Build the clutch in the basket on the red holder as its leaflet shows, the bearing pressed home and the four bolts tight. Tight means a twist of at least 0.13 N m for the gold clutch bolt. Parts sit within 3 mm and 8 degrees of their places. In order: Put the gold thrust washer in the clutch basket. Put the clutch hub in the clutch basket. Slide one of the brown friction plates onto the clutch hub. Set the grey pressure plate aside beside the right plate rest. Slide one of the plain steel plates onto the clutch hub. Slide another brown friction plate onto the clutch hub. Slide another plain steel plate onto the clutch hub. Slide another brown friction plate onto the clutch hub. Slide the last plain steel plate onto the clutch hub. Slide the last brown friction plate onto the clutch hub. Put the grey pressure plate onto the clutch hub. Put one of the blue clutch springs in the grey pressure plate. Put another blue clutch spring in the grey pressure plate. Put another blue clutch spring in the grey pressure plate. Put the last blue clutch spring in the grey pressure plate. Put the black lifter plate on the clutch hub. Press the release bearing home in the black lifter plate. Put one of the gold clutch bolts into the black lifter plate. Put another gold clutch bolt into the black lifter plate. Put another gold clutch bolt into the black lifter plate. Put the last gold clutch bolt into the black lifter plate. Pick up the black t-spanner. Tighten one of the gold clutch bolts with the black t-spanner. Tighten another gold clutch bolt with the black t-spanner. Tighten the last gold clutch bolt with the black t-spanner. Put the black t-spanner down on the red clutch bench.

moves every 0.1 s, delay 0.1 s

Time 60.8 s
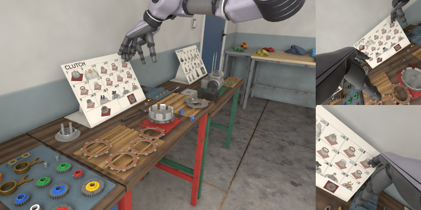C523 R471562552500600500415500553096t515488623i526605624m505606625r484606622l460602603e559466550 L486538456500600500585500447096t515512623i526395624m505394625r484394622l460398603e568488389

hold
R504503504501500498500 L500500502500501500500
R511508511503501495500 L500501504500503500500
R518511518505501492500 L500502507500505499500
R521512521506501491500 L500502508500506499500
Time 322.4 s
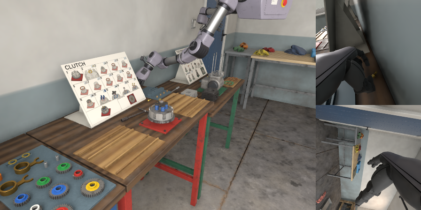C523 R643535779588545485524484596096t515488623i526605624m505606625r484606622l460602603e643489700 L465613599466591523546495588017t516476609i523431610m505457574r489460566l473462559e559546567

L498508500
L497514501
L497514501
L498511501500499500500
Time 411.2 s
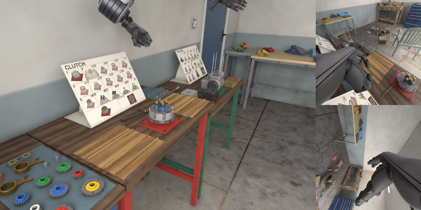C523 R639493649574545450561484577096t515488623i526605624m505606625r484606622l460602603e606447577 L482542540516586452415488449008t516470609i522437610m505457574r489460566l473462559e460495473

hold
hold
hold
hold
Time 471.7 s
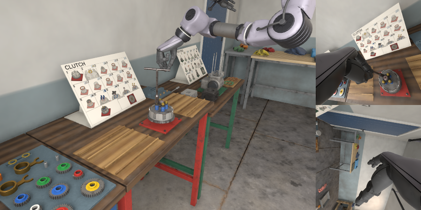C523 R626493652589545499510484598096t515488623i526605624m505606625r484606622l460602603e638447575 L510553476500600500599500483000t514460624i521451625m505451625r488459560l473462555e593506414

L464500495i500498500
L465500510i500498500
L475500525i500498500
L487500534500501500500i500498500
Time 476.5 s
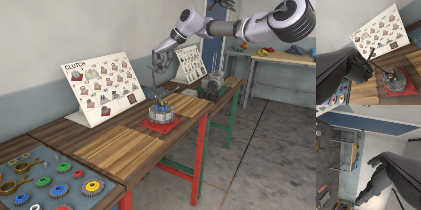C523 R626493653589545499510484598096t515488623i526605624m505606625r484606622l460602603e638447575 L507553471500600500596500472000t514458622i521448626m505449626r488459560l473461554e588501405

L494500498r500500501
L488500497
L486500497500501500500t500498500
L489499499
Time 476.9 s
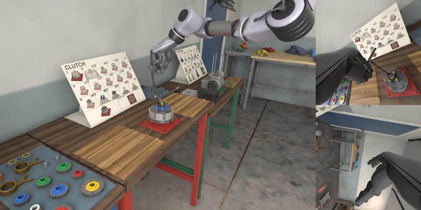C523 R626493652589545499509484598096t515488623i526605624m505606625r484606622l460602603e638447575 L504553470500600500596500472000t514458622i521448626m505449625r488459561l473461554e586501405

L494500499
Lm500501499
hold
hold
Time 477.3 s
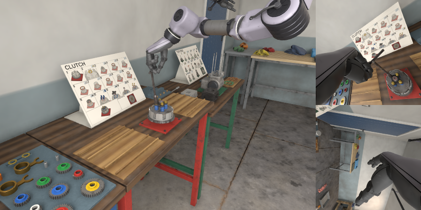C523 R626493652589545499509484598096t515488623i526605624m505606625r484606622l460602603e638447575 L501553470500600500596500471000t514457623i521448626m505449625r488459561l473461554e583500406

L502493501500495500500t500500499i500501500m500500499l500500501
L503487502500491500500t500506500i500495500m500494500r500501502l500501502
L502486511500495501500t500513501i501488501m500488501r500501504l500501504
L500489520500502500500t500514501i501489500m500486501r500501505l500501504
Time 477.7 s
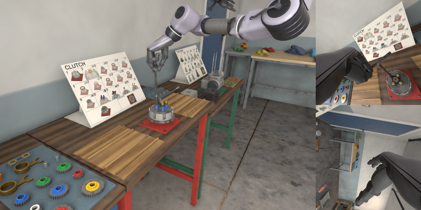C523 R626493652589545499509484598096t515488623i526605624m505606625r484606622l460602603e638447575 L502550470500600501598500478000t514458622i521447626m505448625r489459561l473461555e584500406

L500492524500505500500i501490500
L499494521499506500500i500496499m500496500
L500497512499504500500
Lt501500501
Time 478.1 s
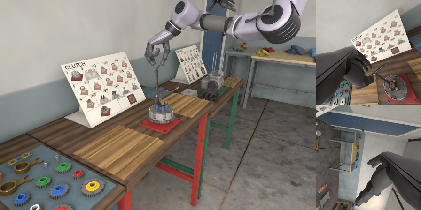C523 R626493653589545499509484598096t515488623i526605624m505606625r484606622l460602603e638447575 L502547479500600500596500473022t514472623i522435626m505435626r489460566l473462559e584504415

L500500500
Lt501499501i500501500m500501500
hold
hold
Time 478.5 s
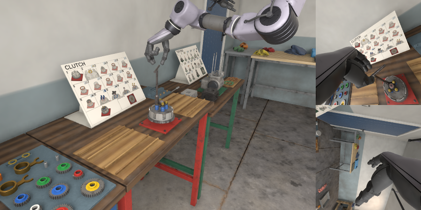C523 R626493652589545499509484598096t515488623i526605624m505606625r484606622l460602603e638447575 L502546480500600500596500472023t515472624i522435625m505435626r489460566l473462559e584504416

hold
hold
hold
L500503499500495500500
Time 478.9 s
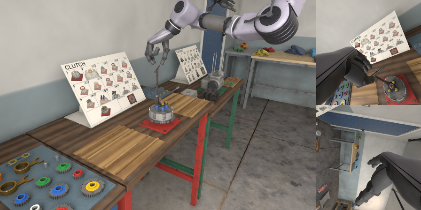C523 R626493652589545499510484598096t515488623i526605624m505606625r484606622l460602603e638447575 L502546480500600500596500472021t515471625i522435625m505435626r489460566l473462559e584504416

L499507499501491500500
L499510500501491500500
L499511500500494500500t500498500i500502500m500503500
L500512500t500495500i499505500m500506500
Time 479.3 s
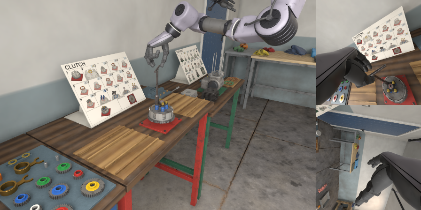C523 R626493652589545499509484598096t515488623i526605624m505606625r484606622l460602603e638447575 L501549480500600501598500482021t515471625i522436625m505436626r489460566l473462559e585506419

L500512500t500495500i499505500
L500508500t500495500i499506500m500506500
L500503500t500495500i499506500m500506500
Lt500495500i499506500m500506500
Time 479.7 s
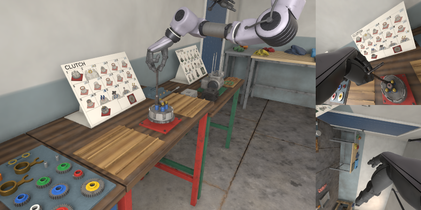C523 R626493653589545499509484598096t515488623i526605624m505606625r484606622l460602603e638447575 L501553480500600501599500483009t515465625i521442626m505443626r489460566l473462559e587507421

Li499506500
Lt501492497i500504498m500504497
Lt502481492i499509495m500509494r500500497l500500498
L500500500500503500500t504470486i499513493m500513492
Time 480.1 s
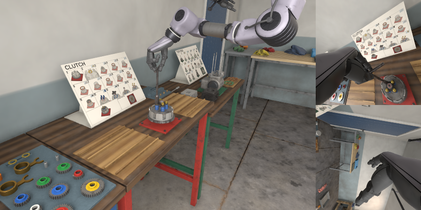C523 R626493652589545499509484598096t515488623i526605624m505606625r484606622l460602603e638447575 L501554480500600500599500483004t515464625i521446626m505446626r489460566l473462559e587507421

L500499500500517500500t504470486i499515493m500514492r500500497l500500497
L500499500500530500500t504472487m500515492r500500497
L500498500500530500500t503473487r500500497l500500498
L500498501501524500500r500500497l500500498
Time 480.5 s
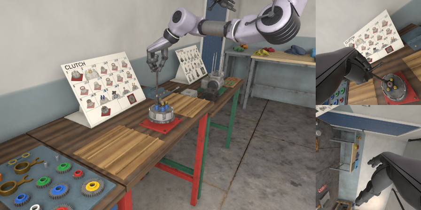C523 R626493652589545499510484598096t515488623i526605624m505606625r484606622l460602603e638447575 L502554480500600500590500456000t515461624i521446625m505446625r489460562l473462556e584504415

L500498501501521500500r500499497l500500498
L499498500500520500500
L499498500500519500500r500499497l500499498
L499498500501519500500
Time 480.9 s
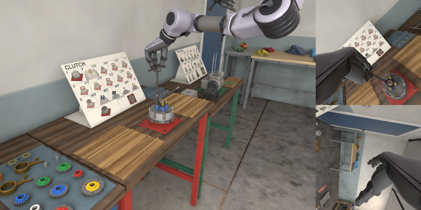C523 R626493652589545499510484598096t515488623i526605624m505606625r484606622l460602603e638447575 L502554480500600500572499431000t515461623i521446625m505446625r488459558l473462554e579499408

L500499500501520500500
L500499500500519500500i499516493r500499499l500499499
L499498500500519500500
L499498500501520500500
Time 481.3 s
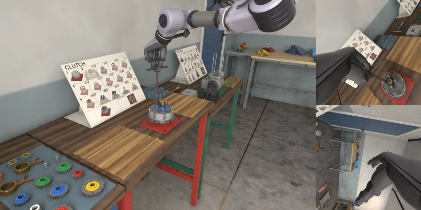C523 R626493652589545499510484598096t515488623i526605624m505606625r484606622l460602603e638447575 L502554480500600500549500413000t516461624i521445625m505447625r488458556l473461552e573495405

L500499500501519500500m500513492r500499500l500499499
L499499500500519500500
L499498500500519499500
L500498499500520499500
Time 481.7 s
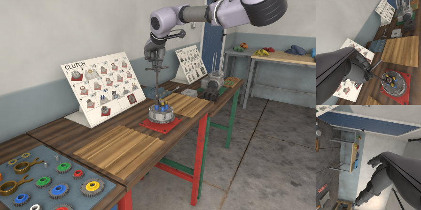C523 R626493652589545499509484598096t515488623i526605624m505606625r484606622l460602603e638447575 L502554480500600500523500403000t517461623i521445625m505448625r488457556l472460551e568491405

L500499500500520500500
L499498500501519500500t500474487i499518492m500512493
L499498500501514500500
L500498500500509500500
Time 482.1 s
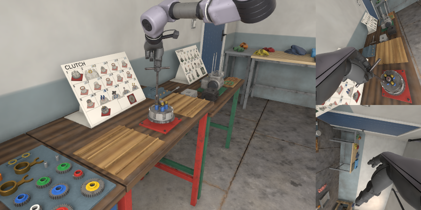C523 R626493653589545499509484598096t515488623i526605624m505606625r484606622l460602603e638447575 L502554480501600500495500400000t518460623i521444626m505448624r488457556l472460551e563490409

L500498501500508500500
L499498501500507500500t498474488
L499498500500507500500
L500498500500507500500
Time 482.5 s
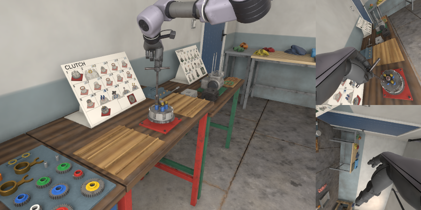C523 R626493652589545499509484598096t515488623i526605624m505606625r484606622l460602603e638447575 L502554480500600500485500401000t517460623i521444626m505448624r488457556l472460551e561490412

L500498500500507500500
L500498500500507500500i498519491m500510494
L499498500500507500500
L499499500500507500500
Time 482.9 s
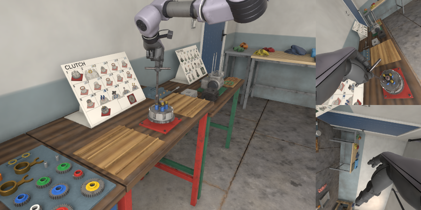C523 R626493652589545499509484598096t515488623i526605624m505606625r484606622l460602603e638447575 L502554480500600500475500403000t517461624i521444625m505448625r488457556l472460551e560490414

L499499500501507500500
L500498500501508500500
L500498500500512499500t497474487
L500498501500516499500
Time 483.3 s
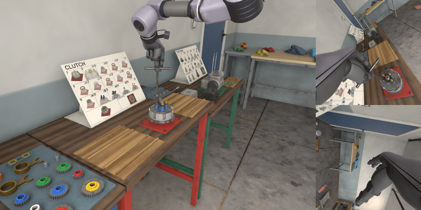C523 R626493652589545499509484598096t515488623i526605624m505606625r484606622l460602603e638447575 L502554479500600500464500407000t517461624i521443626m505448624r488457556l472460551e558490417

L499498501500514500500
L499498500500510500500
L500498500500508500500t499474488i498521491m500508496
L500498500500507500500
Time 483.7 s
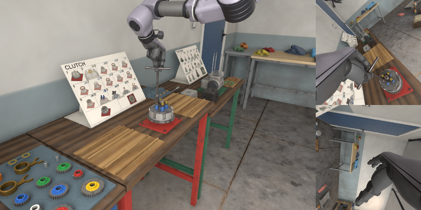C523 R626493652589545499509484598096t515488623i526605624m505606625r484606622l460602603e638447575 L502554480501600500449500414000t515461623i521442626m505449624r488457556l472460551e556490424

L499498500500507500500
L499498500500507500500
L500498500500507500500
L500498500500507500500i498522490m500506497
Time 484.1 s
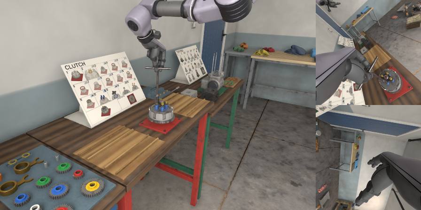C523 R626493652589545499509484598096t515488623i526605624m505606625r484606622l460602603e638447575 L502554479500600500441500419000t515461624i521442626m505450624r488457556l472460551e555490427

L499500500500499500500
hold
hold
hold
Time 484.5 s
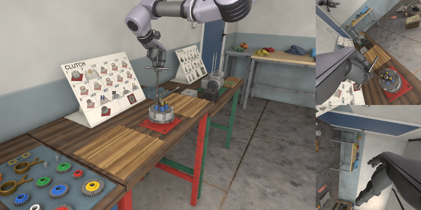C523 R626493652589545499509484598096t515488623i526605624m505606625r484606622l460602603e638447575 L502554479500600499441500419000t514461623i521443626m505451624r488457556l472460551e555490428

hold
L501499500500494500500t500481493i499516494m500504498
L501499500500487500500t500494498i500505498m500501499
L500499500501482500500t500501500i500499500m500499500
L500499500501477500500
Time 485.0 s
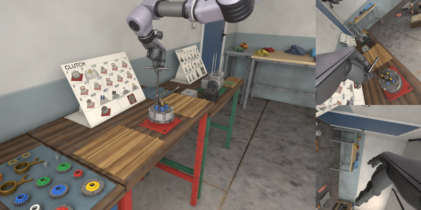C523 R626493652589545499510484598096t515488623i526605624m505606625r484606622l460602603e638447575 L502554479500600499449499414000t513461624i521443626m505450624r488457556l472460551e556490424

L500499500500474500500t501501500i500499500
L500499500500475500500i500499500m500500499
L500499501501480500500t500503500i500496500m500497499
L500500500501485500500t500507500i501494500m500490500r500501503l500501503
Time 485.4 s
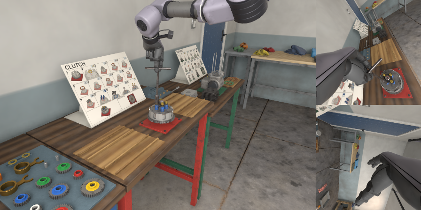C523 R626493652589545499510484598096t515488623i526605624m505606625r484606622l460602603e638447575 L502554480501600499483499401005t514464624i521441626m505448625r488457556l472460551e561490413

L500500500t501509500m500487500r500502506l500501504
L501500500500497501500t501506500r500503507l500501504
L500500500t501501501m500496501r500502506l500501504
L500500500500500500500m500500501r500501504l500501504
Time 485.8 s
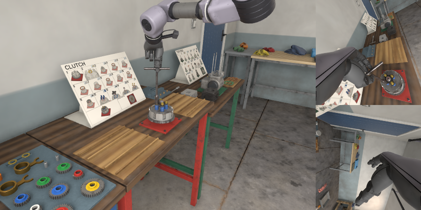C523 R626493653589545499510484598096t515488623i526605624m505606625r484606622l460602603e638447575 L502554480500600500497500400022t515472624i522435626m505435624r489459562l473461555e563490409

L500500500t500499500
Lm500501500l500501502
Lr500500501
hold
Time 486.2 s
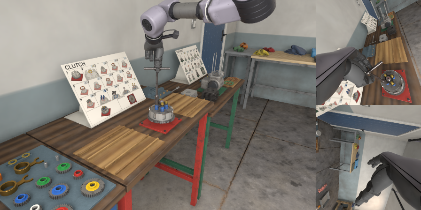C523 R626493652589545499510484598096t515488623i526605624m505606625r484606622l460602603e638447575 L502554480500600500497500400021t515471624i522435626m505435625r489460565l473462559e563490409

hold
hold
hold
hold
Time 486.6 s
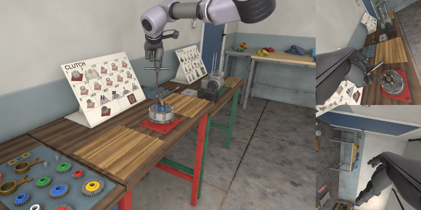C523 R626493652589545499509484598096t515488623i526605624m505606625r484606622l460602603e638447575 L502554480500600500497500400021t515471624i522435626m505436625r489460566l473463559e563490409

L500499500500496500500t500499500i500503500m500502500
L500497499500493501500t500496500i499506500m500505500
L500498499500495501500i499507500m500505500
Lt500496500i499507499m500505500
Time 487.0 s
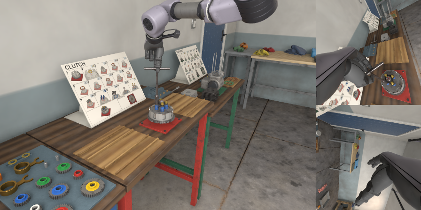C523 R626493652589545499510484598096t515488623i526605624m505606625r484606622l460602603e638447575 L502553480500600500503500400017t515470624i522438626m505438625r489460566l473463559e563489408

Lt500496500i499507499m500505500
Lt500496500i499506500m500505500
Lt500496500i500503500m500505500
Lt500501500i500499500m500506500
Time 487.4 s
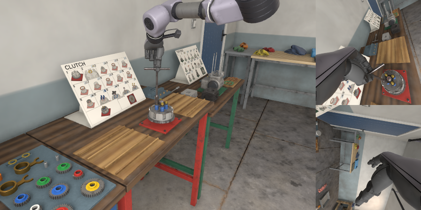C523 R626493652589545499510484598096t515488623i526605624m505606625r484606622l460602603e638447575 L502553479500600500504500400006t515466624i521445626m505444626r489460566l473463559e564489407

Lt501489496i499507497m500505497r500500499l500500499
L500498500500498500500t503477491i499513495m500509494r500500497l500500498
L500495500500496500500t504468485i499517493m500512491l500500497
L500493500500497500500t504470486r500500497
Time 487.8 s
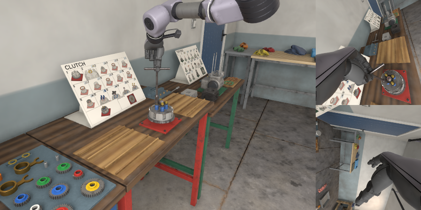C523 R626493653589545499510484598096t515488623i526605624m505606625r484606622l460602603e638447575 L502553479500600500505500400003t515464624i521447625m505446625r489460565l473463558e564489407

L500494500500498500500m500513493r500500497l500500498
L500494500t504473488m500514493r500500497l500500498
L500495500500499500500r500500497l500500498
L499496500
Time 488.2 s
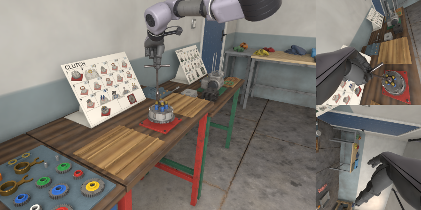C523 R626493652589545499510484598096t515488623i526605624m505606625r484606622l460602603e638447575 L502550479500600500509500400000t515462623i521447625m505446625r489460561l473463555e564488405

L500498500m500514492r500499497l500499498
hold
hold
L499499501500493499500i499516493r500499499l500499498
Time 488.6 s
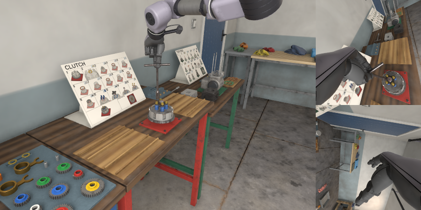C523 R626493652589545499510484598096t515488623i526605624m505606625r484606622l460602603e638447575 L502550479500600500509500400000t515462623i521447625m505446625r488459558l473462553e563487404

L499499502499485498500
L499499503498477497500
L499499503498472496500r500499499l500499499
L498499503499468495500
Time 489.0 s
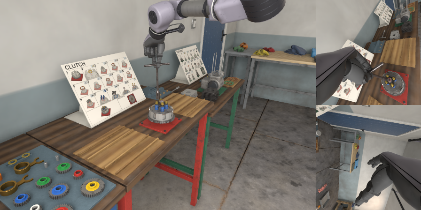C523 R626493652589545499510484598096t515488623i526605624m505606625r484606622l460602603e638447575 L502550480503600498529498404000t515462623i521447625m505446625r488458557l472461551e566489404

L497500501500466495500
L497500498500466495500
L499500495501465496500
L502501492503466497500
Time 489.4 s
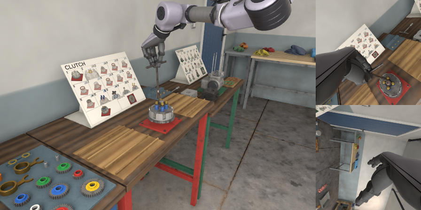C523 R626493652589545499509484598096t515488623i526605624m505606625r484606622l460602603e638447575 L501549480512599501571493430000t515462623i521447625m505446625r488458556l472460550e572494406

L504502490505466497500
L507502490505465498500
L509501491505465499500
L512502492506465500500
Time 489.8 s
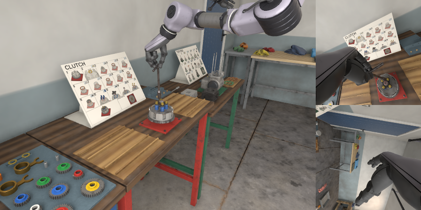C523 R626493652589545499510484598096t515488623i526605624m505606625r484606622l460602603e638447575 L502550477512598514596492473000t515462623i521447625m505446625r488458556l472460550e579498405

L514502493506466500500
L517503495506465501500
L518503497506466501500
L519504499505467502500
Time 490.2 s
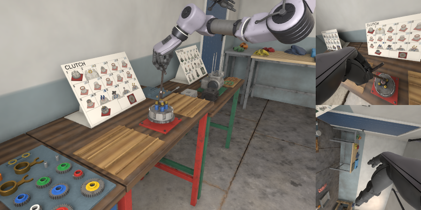C523 R626493652589545499510484598096t515488623i526605624m505606625r484606622l460602603e638447575 L508550474501596527597493523000t515462623i521447625m505446625r488458556l472460550e590504409

L518503501504470502500i499517492
L516503504503475502500
L511502504502482502500
L506501502501491501500
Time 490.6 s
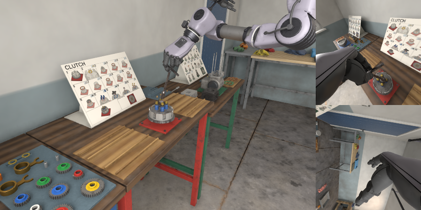C523 R626493653589545499509484598096t515488623i526605624m505606625r484606622l460602603e638447575 L515552475486594530578492562000t515462623i521448625m505446625r488458556l472460550e602510420

hold
hold
hold
L499501501501498500500
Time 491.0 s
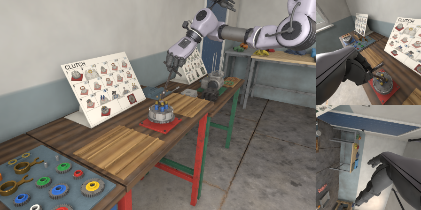C523 R626493652589545499509484598096t515488623i526605624m505606625r484606622l460602603e638447575 L516552475482594530573492568000t515462623i521448625m505446625r488458556l472460550e605511423

L499503500503497500500
L500503500
hold
L500501500500500501500
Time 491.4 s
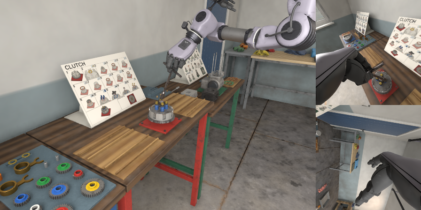C523 R626493652589545499509484598096t515488623i526605624m505606625r484606622l460602603e638447575 L516553475482593532571491569000t515462623i521448625m505446625r488458556l472460550e605511423

hold
L499501501
hold
L498500502
